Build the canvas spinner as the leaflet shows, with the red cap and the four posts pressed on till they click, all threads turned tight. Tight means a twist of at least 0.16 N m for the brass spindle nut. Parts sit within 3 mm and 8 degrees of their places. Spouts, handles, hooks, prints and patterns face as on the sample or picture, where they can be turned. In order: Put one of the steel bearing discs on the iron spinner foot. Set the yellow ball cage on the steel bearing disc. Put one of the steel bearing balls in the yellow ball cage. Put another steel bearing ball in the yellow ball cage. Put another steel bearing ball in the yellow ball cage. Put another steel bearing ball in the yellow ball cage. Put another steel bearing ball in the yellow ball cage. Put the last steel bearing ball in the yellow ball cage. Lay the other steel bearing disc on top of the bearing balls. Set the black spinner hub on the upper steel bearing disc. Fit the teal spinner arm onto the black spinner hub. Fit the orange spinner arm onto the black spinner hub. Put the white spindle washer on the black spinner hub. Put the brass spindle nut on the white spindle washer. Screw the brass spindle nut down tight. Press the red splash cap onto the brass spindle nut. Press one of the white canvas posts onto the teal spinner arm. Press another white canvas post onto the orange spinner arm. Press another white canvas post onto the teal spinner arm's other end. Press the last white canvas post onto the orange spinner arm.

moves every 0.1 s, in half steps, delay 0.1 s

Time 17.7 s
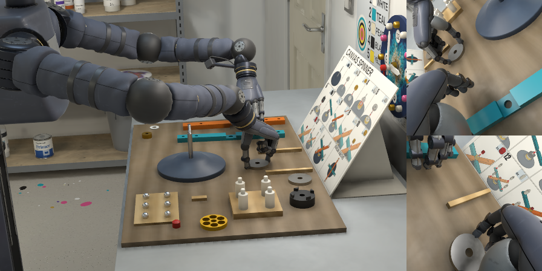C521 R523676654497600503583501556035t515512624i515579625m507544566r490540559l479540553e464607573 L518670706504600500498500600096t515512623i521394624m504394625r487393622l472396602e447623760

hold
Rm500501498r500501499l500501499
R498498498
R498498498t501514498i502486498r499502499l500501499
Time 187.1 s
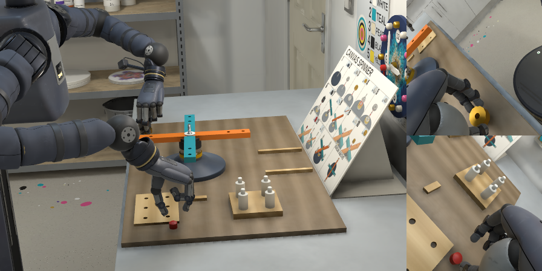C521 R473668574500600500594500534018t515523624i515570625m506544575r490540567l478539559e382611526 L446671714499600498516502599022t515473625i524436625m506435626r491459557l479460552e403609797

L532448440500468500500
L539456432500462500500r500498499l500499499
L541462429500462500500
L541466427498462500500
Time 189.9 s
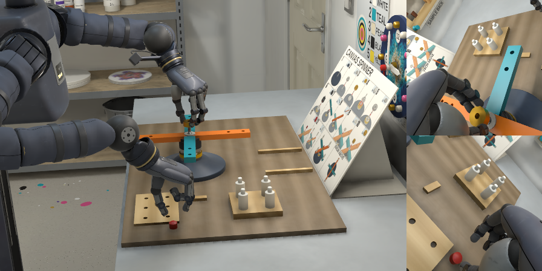C521 R473668574500600500594500534018t515523624i515570625m506544575r490540567l478539559e382611526 L480647654502600499424502565022t515473625i524436625m506436626r490457556l478458550e456613750

L500520500
hold
L500502500
hold
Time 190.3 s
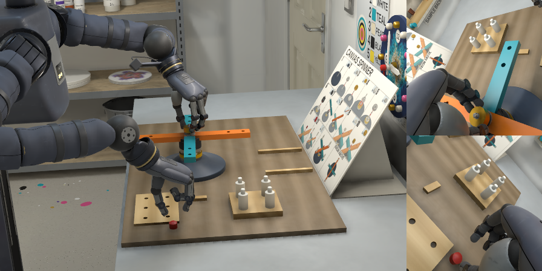C521 R473668574500600500594500534018t515523624i515570625m506544575r490540567l478539559e382611526 L480650654502600499424502565022t515473625i524436625m506436626r490457556l478458550e455615750

hold
L500500500502540500500
L500500500502582500500e493476527
L500500500500594500500e498466520
L500500500500590500500
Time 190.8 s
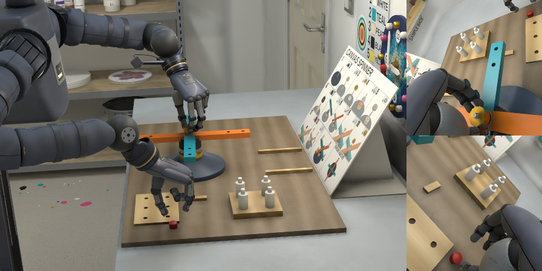C521 R473668574500600500594500534018t515523624i515570625m506544575r490540567l478539559e382611526 L480650654502600500447500585022t515473625i524436625m506436625r490457556l478458550e454613754

L500500500502590500500
L500500500502592500500
L500500500500576500500t500492498i499504499m500504499
L500500500498540500500t500499500i500501500m500501500
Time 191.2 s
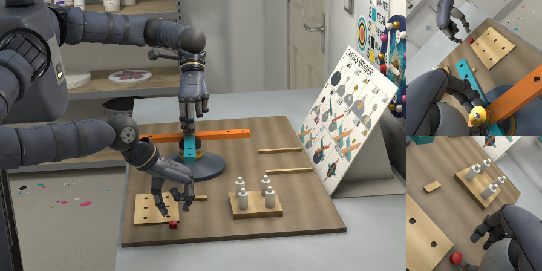C521 R473668574500600500594500534018t515523624i515570625m506544575r490540567l478539559e382611526 L480650654502600500512499599022t516473625i524436625m506436625r490457556l478458550e456610751

Lt499501500i500499500m500498500
Lt499502500i500497500m500497500
Lt499503500i500496500m500496500
Lt499506500i500493500m500493500r500501502l500501501
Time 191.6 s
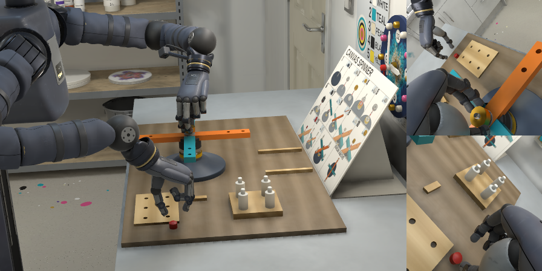C521 R473668574500600500594500534018t515523624i515570625m506544575r490540567l478539559e382611526 L480650654501600499529500596026t516476625i524435625m506434626r490457556l478458550e457611748

Lt499507500i500491500m500490500r500502504l500501503
Lm500493500r500504505l501502506
Lt500502499r500501506l501501504
L500500500r500500504
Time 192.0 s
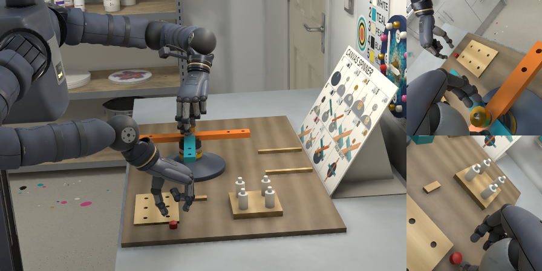C521 R473668574500600500594500534018t515523624i515570625m506544575r490540567l478539559e382611526 L480650654501600499529500596042t515482625i524425625m506424626r490459559l478459554e457611748

Lr500499503l500500502
Lr500500502
Lr500500502
Ll500500502
Lr500500501
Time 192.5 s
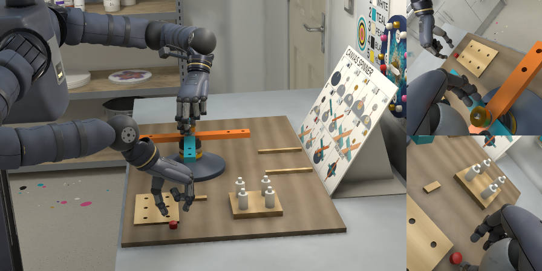C521 R473668574500600500594500534018t515523624i515570625m506544575r490540567l478539559e382611526 L480650654501600499529500596043t515483624i524424625m506424626r490459565l478460558e457611748

hold
Ll501501501
L500502502502500500500
L501506508506500501500
L496506521508498501500
L479504534504494502500
